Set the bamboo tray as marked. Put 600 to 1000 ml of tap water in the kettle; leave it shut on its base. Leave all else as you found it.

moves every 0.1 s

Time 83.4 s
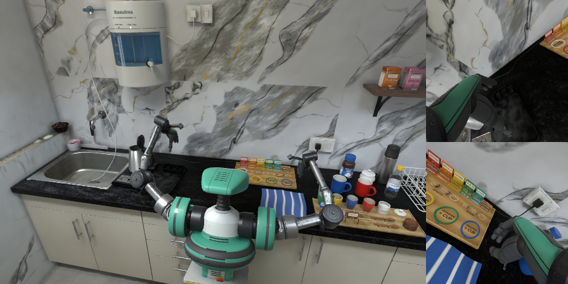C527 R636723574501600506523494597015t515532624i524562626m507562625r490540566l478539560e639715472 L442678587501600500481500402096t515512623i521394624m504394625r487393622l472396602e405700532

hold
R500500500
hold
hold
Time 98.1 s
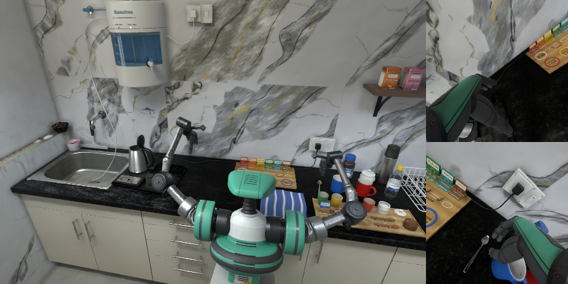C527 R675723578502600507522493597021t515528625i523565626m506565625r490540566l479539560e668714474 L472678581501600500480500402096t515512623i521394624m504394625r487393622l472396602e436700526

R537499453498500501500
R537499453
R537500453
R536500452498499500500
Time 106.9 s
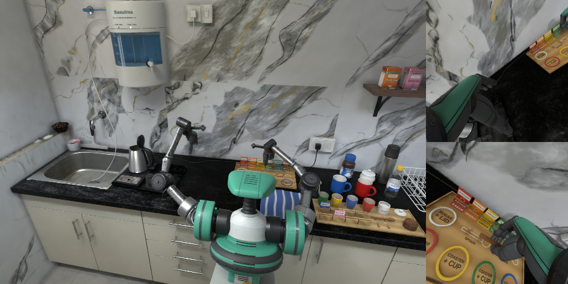C527 R589728616501600499521501598007t515536624i524558625m506559625r490542557l478542552e629702521 L472678581501600500480500402096t515512623i521394624m504394625r487393622l472396602e435700525

R469523528
R480531519
R490532510
R497528504
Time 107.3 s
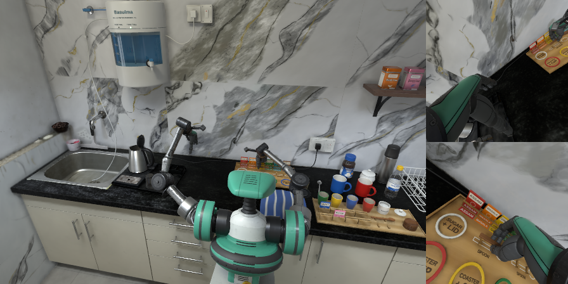C527 R581740624501600500521500598007t515536624i524558625m506559625r490542557l478542552e618707527 L472678581501600500480500402096t515512623i521394624m504394625r487393622l472396602e435700525

R499519501
hold
hold
hold
hold
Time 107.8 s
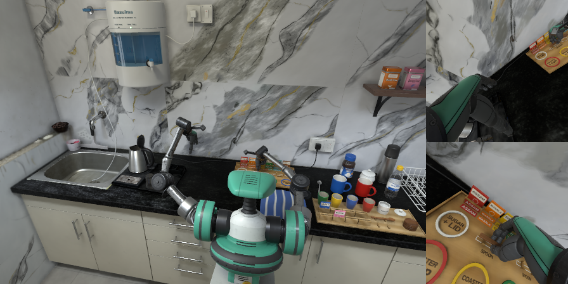C527 R581744624501600500521500598007t515536624i524558625m506559625r490542557l478542552e619710527 L472678581501600500480500402096t515512623i521394624m504394625r487393622l472396602e435700525

R501504500500501500500
R501508499500502500500
R500511499e502501499
R500509499
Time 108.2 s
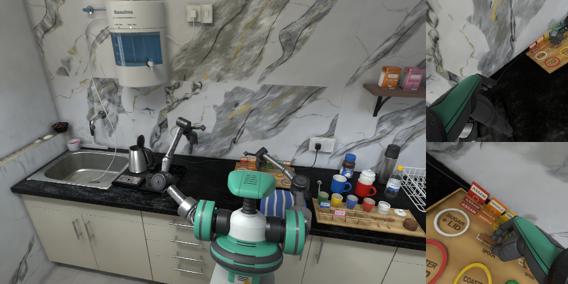C527 R581747624500600500523500597007t515536624i524558625m506559625r490542557l478542552e620711527 L472678581501600500480500402096t515512623i521394624m504394625r487393622l472396602e435700525

hold
hold
hold
Rt501505499
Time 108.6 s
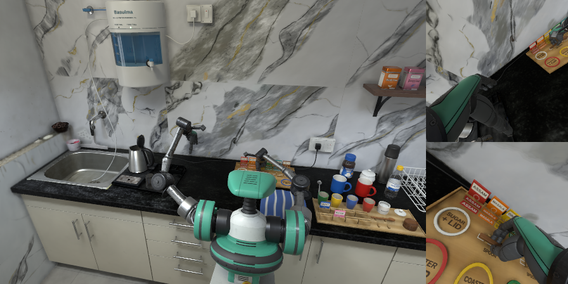C527 R581748624501600500523500597007t515536624i524558625m506559625r490542557l478542552e620711527 L472678581501600500480500402096t515512623i521394624m504394625r487393622l472396602e435700525

Rt500502500i500499500m500499500
Rt500499500i500501500m500501500
Ri500502500m500502500
Rt500498500i500502500m500502500
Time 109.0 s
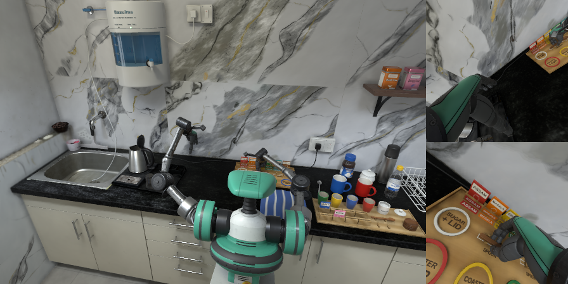C527 R581748624500600500523500597010t515535625i524560626m506560625r490542557l478542552e620711527 L472678581501600500480500402096t515512623i521394624m504394625r487393622l472396602e435700525

Rt500498500i500503500m500503500
Rt500495500i500505500m500504500r500500501l500499501
R500500500r500498503l501498503
Rr500499506l501498503
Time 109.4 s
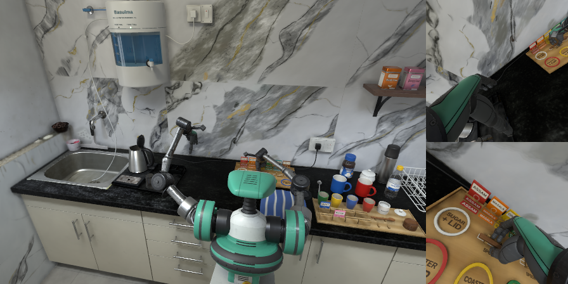C527 R581748624500600500523500597019t515530625i524565626m506564625r490540560l479540554e620711527 L472678581501600500480500402096t515512623i521394624m504394625r487393622l472396602e435700525

Rl500499505
R500498500t500499500r500500504
R500489500l500500503
R500478499r500500502
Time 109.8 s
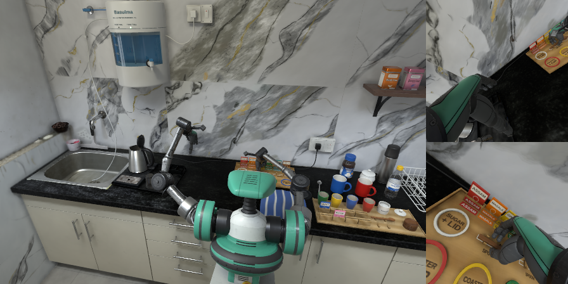C527 R581745624500600500523500597020t515529625i524565626m506565625r491540565l478539558e619710527 L472678581501600500480500402096t515512623i521394624m504394625r487393622l472396602e435700525

R503466496l501500501
R509461491
R521462482l500500501
R532470472e538485479
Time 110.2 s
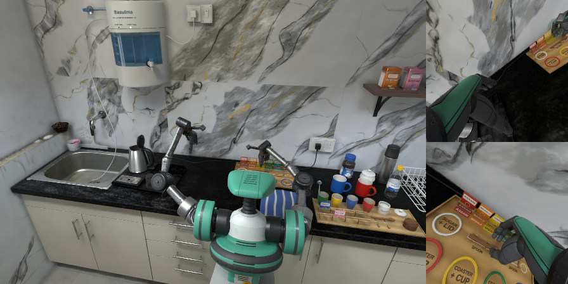C527 R586731619501600500523500597021t515529625i524565626m506565625r490540566l479539559e622705524 L472678581501600500480500402096t515512623i521394624m504394625r487393622l472396602e435700525

R541482464
R544492460
R545498460
R545499459
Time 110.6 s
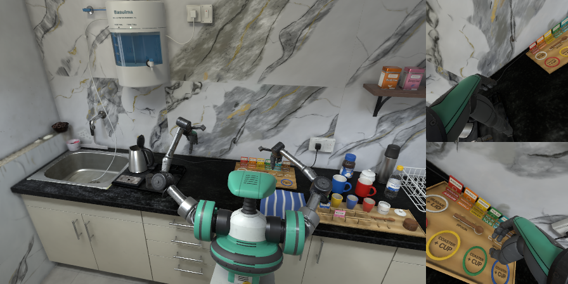C527 R603728604501600501523499597021t515529625i524565626m506565625r490540566l479539560e641704513 L472678581501600500480500402096t515512623i521394624m504394625r487393622l472396602e436700525

R545499459
R545500459499499500500e538506459
R545500459
R545499459
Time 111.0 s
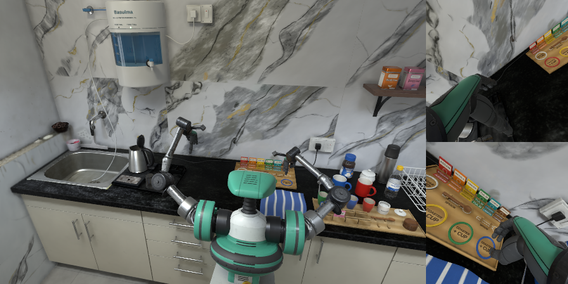C527 R621728587501600501522499597021t515529625i524565626m506565625r490540566l479539560e657707496 L472678581501600500480500402096t515512623i521394624m504394625r487393622l472396602e435700525

R545499459
R546499460
R546499460
R545499459
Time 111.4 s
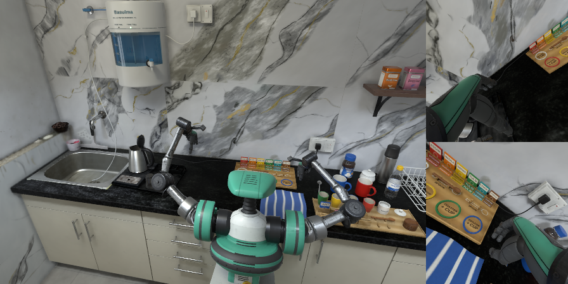C527 R639727571501600501522499597021t515529625i524565626m506565625r490540566l479539560e666712478 L472678581501600500480500402096t515512623i521394624m504394625r487393622l472396602e435700525

R545499459
R545499459
R545499460
R544499460
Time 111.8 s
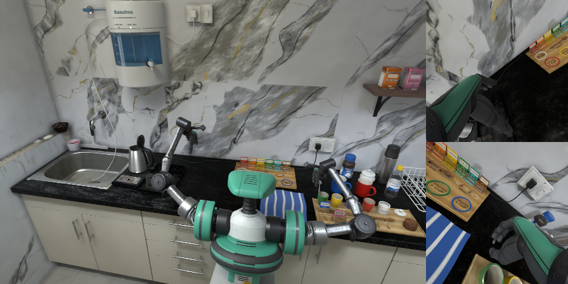C527 R657727555500600500522499597021t515529625i524565626m506565625r490540566l479539560e670718460 L472678581501600500480500402096t515512623i521394624m504394625r487393622l472396602e435700525

R544498460
R545498460
R545499460
R545499460e496512471
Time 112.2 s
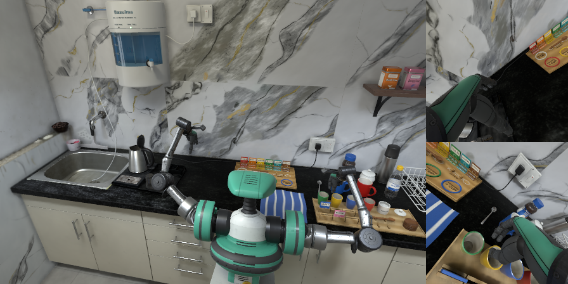C527 R675727539500600500522500598021t515529625i524565626m506565625r490540566l479539560e669723445 L472678581501600500480500402096t515512623i521394624m504394625r487393622l472396602e435700525

R545499460e496512475
R544499460e495512479
R545498460e495509482
R545499459e495508485
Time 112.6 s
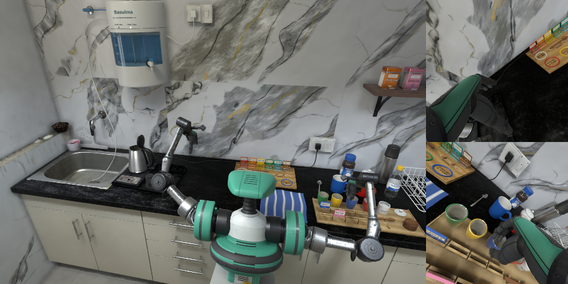C527 R693726523500600500522500598021t515529625i524565626m506565625r490540566l479539560e667727436 L472678581501600500480500402096t515512623i521394624m504394625r487393622l472396602e435700525

R545499459e496506489
R544499460
R544499460500499499500
R544500460
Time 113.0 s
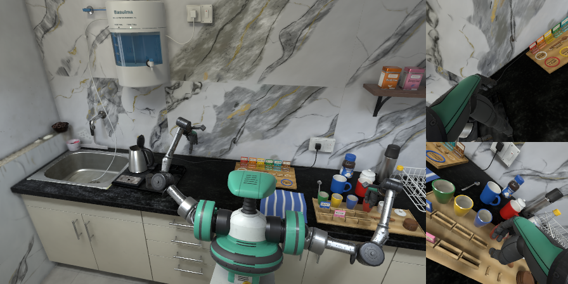C527 R710726507500600501521499598021t515529625i524565626m506565625r490540566l479539560e665729432 L472678581501600500480500402096t515512623i521394624m504394625r487393622l472396602e435700525

R542507462
R538515466
R528526474
R518532484e496510489
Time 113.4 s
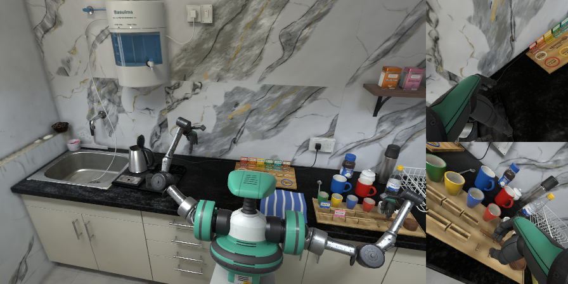C527 R724733495500600501521499598021t515529625i524565626m506565625r490540566l479539560e664729430 L472678581501600500480500402096t515512623i521394624m504394625r487393622l472396602e435700525

R508532492e495510489
R503525497e496508491
R500514500e497503494
Re499501498
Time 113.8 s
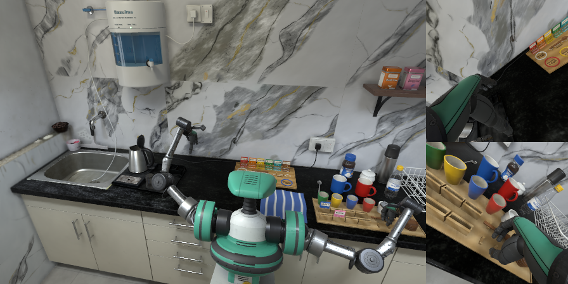C527 R725742494501600500521499598021t515529625i524565626m506565625r490540566l479539560e663733427 L472678581501600500480500402096t515512623i521394624m504394625r487393622l472396602e436700525

hold
hold
R501500506
R503500514
R504500523
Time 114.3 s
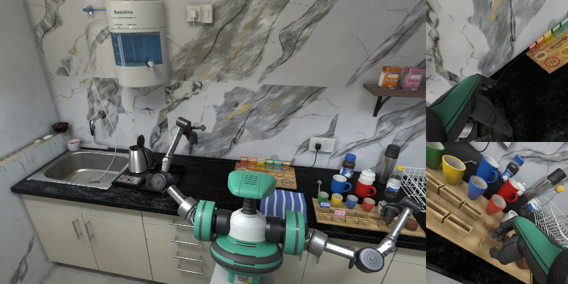C527 R726742496501600500521499598021t515529625i524565626m506565625r490540566l479539560e663732428 L472678581501600500480501402096t515512623i521394624m504394625r487393622l472396602e436700525

R505500528
R504501525
R503501519500501500500
R502500510
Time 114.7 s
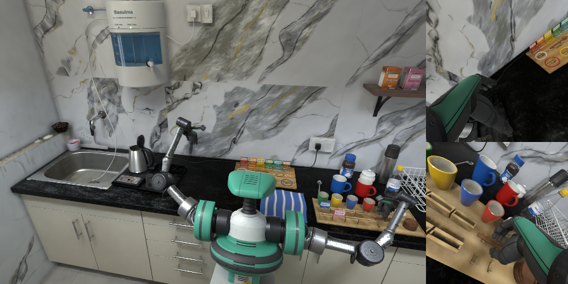C527 R727743506500600500521500598021t515529625i524565626m506565625r490540566l479539560e666729433 L472678581501600500480500402096t515512623i521394624m504394625r487393622l472396602e436700525

hold
hold
hold
R499506499500499500500
R499512499
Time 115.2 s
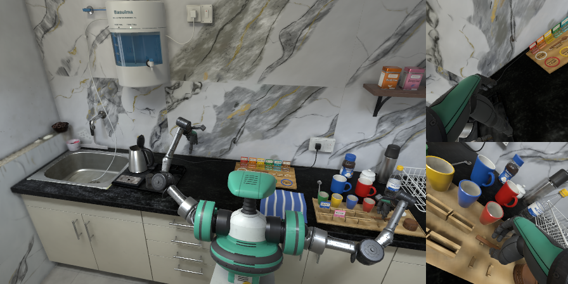C527 R728743507501600500522500598021t515529625i524565626m506565625r490540566l479539560e666729434 L472678581501600500480500402096t515512623i521394624m504394625r487393622l472396602e436700525

R500515499
R500513500
R500508500
hold
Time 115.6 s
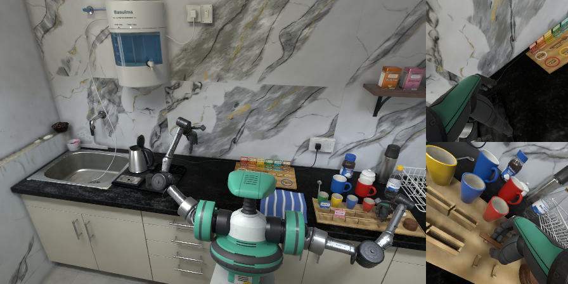C527 R728748506500600500521500598021t515529625i524565626m506565625r490540566l479539560e665730432 L472678581501600500480500402096t515512623i521394624m504394625r487393622l472396602e436700525

hold
hold
Rt500506500i500494500m500496500
hold
Rt500506500i500494500m500495500
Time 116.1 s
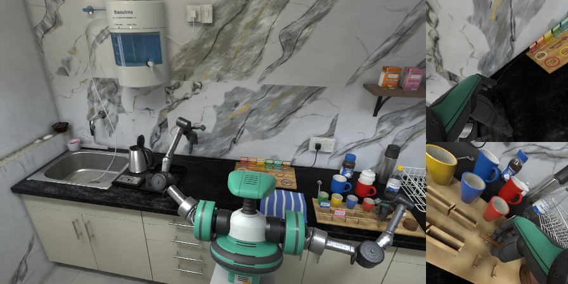C527 R728748507500600500521500598012t515534625i524560626m506561625r490540566l479539560e665730432 L472678581501600500480500402096t515512623i521394624m504394625r487393622l472396602e436700525

Rt500505500i500494500m500495500
Rt500505500i500499500m500495500
Rt500502499i499497499m500499500
Rt501506498i499495498m500498499r500500499l500500499
Rt501508497i499494498m500497498r500500497l501500497
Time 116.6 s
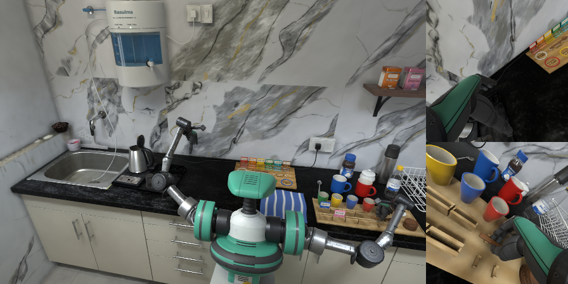C527 R728748507500600500521500598007t515536625i524559626m506559626r491540565l479539559e665730432 L472678581501600500480500402096t515512623i521394624m504394625r487393622l472396602e436700525

R500495499t501507498
R500485499r500500497l501500497
R500474500r499500497
R499466500l500500498
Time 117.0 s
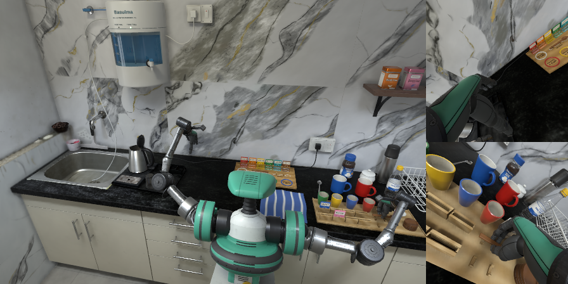C527 R728742506500600500521500598007t515536624i524558626m506559625r490540561l479539556e666729434 L472678581501600500480500402096t515512623i521394624m504394625r487393622l472396602e436700525

R497463503r500500497l500500498
R495463505
R490466510r500501498l500501498
R483470516
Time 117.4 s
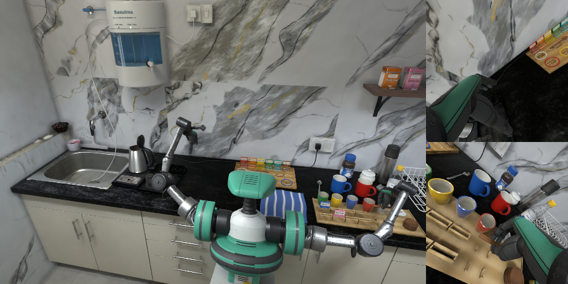C527 R725728509500600500521500598007t515536624i524558626m506559625r490541558l479540553e668725440 L472678581501600500480500402096t515512623i521394624m504394625r487393622l472396602e436700525

R475478525
R466488533r500501499l500501499
R461498538
R459504540
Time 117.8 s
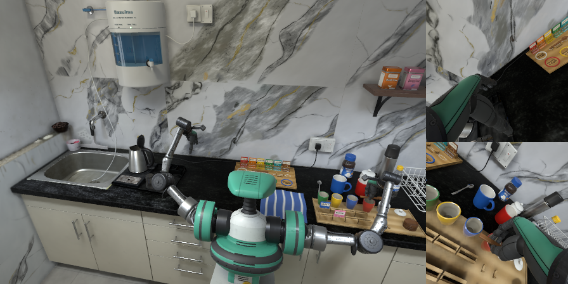C527 R711724522501600500521500598007t515536624i524558626m506559625r490542557l478541552e668724443 L472678581501600500480500402096t515512623i521394624m504394625r487393622l472396602e436700525

R460506540
R460506540
R459507540
R459507540
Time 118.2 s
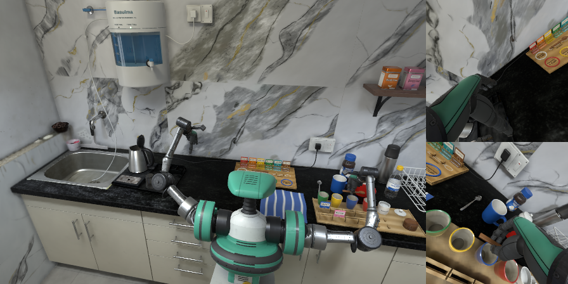C527 R695727538501600500521500598007t515536624i524558626m506559625r490542557l478541552e669723446 L472678581501600500480500402096t515512623i521394624m504394625r487393622l472396602e436700525

R459506540
R460506540e502493521
R460506540e501490522 Le501501500
R459506539
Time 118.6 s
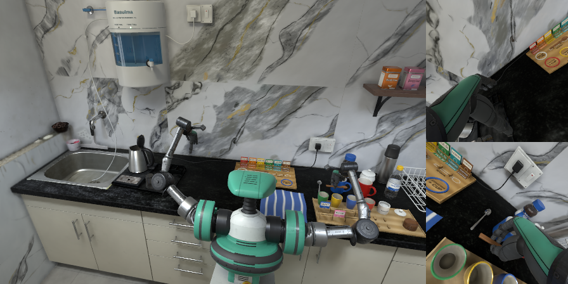C527 R679729555501600500521500598007t515536624i524558626m506559625r490542557l478541552e670720455 L472678581501600500481501402096t515512623i521394624m504394625r487393622l472396602e435700525

R460506539
R459507540
R460506540
R460506540
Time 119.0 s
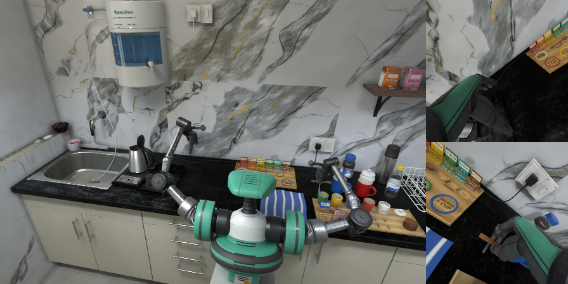C527 R663732571501600500521500598007t515536624i524558626m506559625r490542557l478541552e669716467 L472678581500600500481500402096t515512623i521394624m504394625r487393622l472396602e436700525

R459506539
R459506539
R460506540e487490537
R459506540
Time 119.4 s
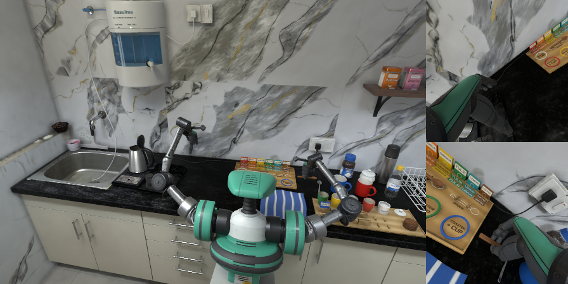C527 R647735587501600500521500598007t515536624i524558626m506559625r490542557l478541552e665713483 L472678581500600500481500402096t515512623i521394624m504394625r487393622l472396602e436700525

R459506539
R459506539
R460507540
R460506540e471494539
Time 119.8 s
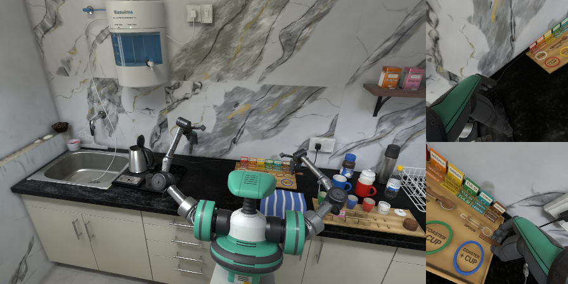C527 R631737603500600500521500598007t515536624i524558626m506559625r490542557l478541552e656710499 L472678581500600500480500402096t515512623i521394624m504394625r487393622l472396602e436700525

R461507537e469495536
R465508534e469497532
R474511525
R486514514
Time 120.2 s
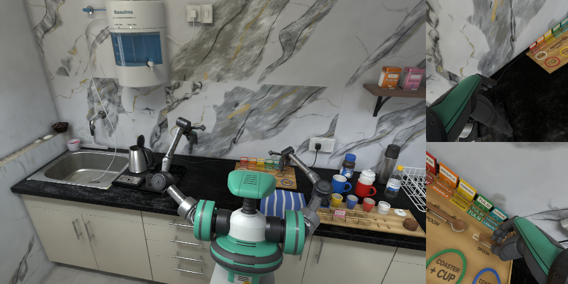C527 R618741615501600500521500598007t515536624i524558626m506559625r490542557l478541552e644709512 L472678581501600500480500402096t515512623i521394624m504394625r487393622l472396602e436700525

R496513505
hold
R500501500
Ri499496499m500496498
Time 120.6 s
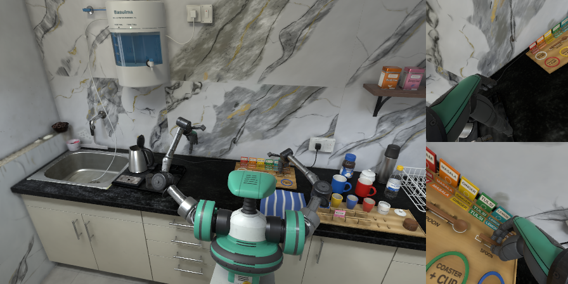C527 R618744616501600500521500598007t515536624i524558626m506559625r490542557l478541552e644711513 L472678581501600500480500402096t515512623i521394624m504394625r487393622l472396602e436700525

hold
R500500499
R500504500500501500500
R500507500500503501500
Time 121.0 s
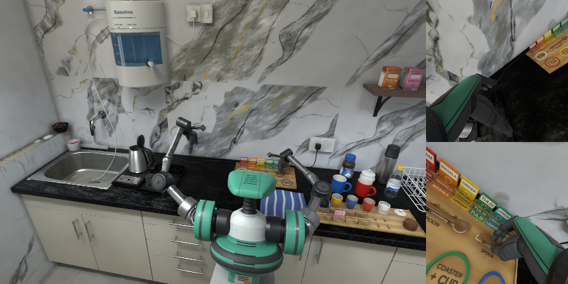C527 R618745616501600500522500597007t515536624i524558626m507559625r490542557l478541552e644711513 L472678581501600500480500402096t515512623i521394624m504394625r487393622l472396602e436700525

R499510500
R499509500
hold
hold
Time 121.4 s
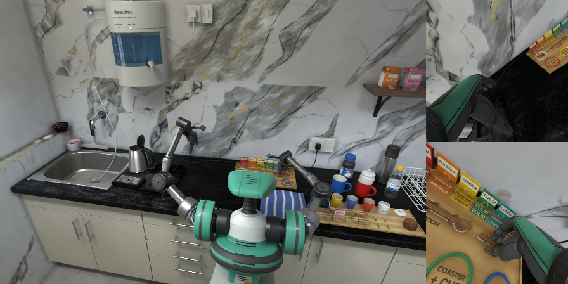C527 R617748616500600500524500597007t515536625i524558626m507559625r490542557l478541552e644712513 L472678581501600500480500402096t515512623i521394624m504394625r487393622l472396602e436700525

hold
Rt501505498i500497499m499497499
Rt500502500i500499500m500499500
Rt500499500i500501500m500501500
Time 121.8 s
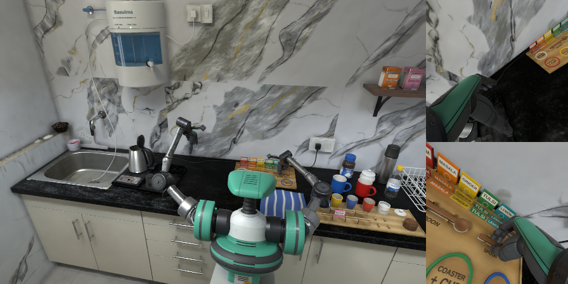C527 R617748616500600500524500597008t515535625i524559626m506559625r490542557l478541552e644712513 L472678581501600500480500402096t515512623i521394624m504394625r487393622l472396602e436700525

Rt500499500i500502500m500501500
Rt500498500i500502500m500502500
Rt500498500i500503500m500503500
Rt500494500i499506500m500506500r500500501l500500501
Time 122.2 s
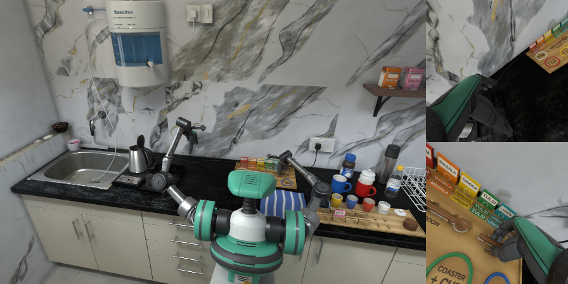C527 R617748616500600500524500597014t515533625i524562626m506562625r490542557l478541552e644712513 L472678581501600500480500402096t515512623i521394624m504394625r487393622l472396602e436700525

Rm500504500r500498503
Ri500502500m500501500r500499506l501497503
Rl501497504
R500499499i500499499r500500504
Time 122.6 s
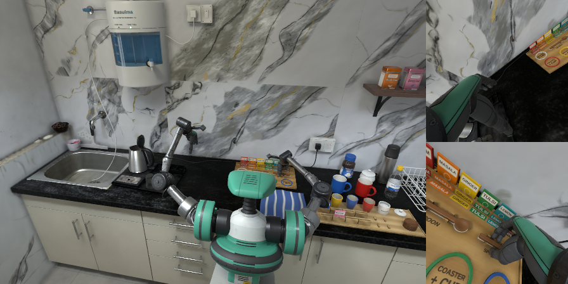C527 R617748616500600500524500597021t514529625i524565626m506564625r490540563l479538556e644712513 L472678581501600500480500402096t515512623i521394624m504394625r487393622l472396602e436700525

R500493500
R500485500r500500502l500500502
R500476500
R500473499
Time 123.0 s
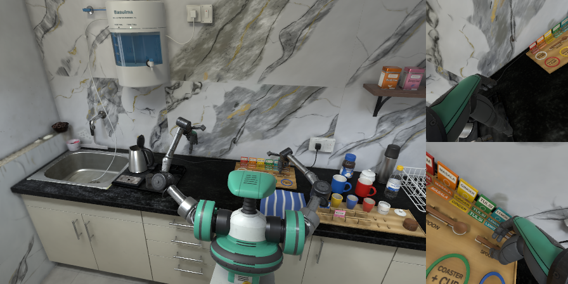C527 R617741616500600500524500597021t514529625i523564625m506564625r490540565l479538558e643711514 L472678581501600500480500402096t515512623i521394624m504394625r487393622l472396602e436700525

R500474499l500501501e495487500
R500480500
R500489500l500501501
hold
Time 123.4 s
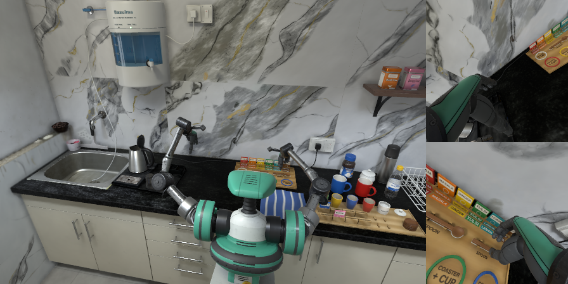C527 R617735616500600500524500597021t514529625i523564625m506564625r490540566l478539559e641707514 L472678581501600500480500402096t515512623i521394624m504394625r487393622l472396602e436700525

hold
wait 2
R501490499t501495500i500505500m500506500
R503480498t501489500i500511500m500511500
R509471493t500485500i500515500m500515500
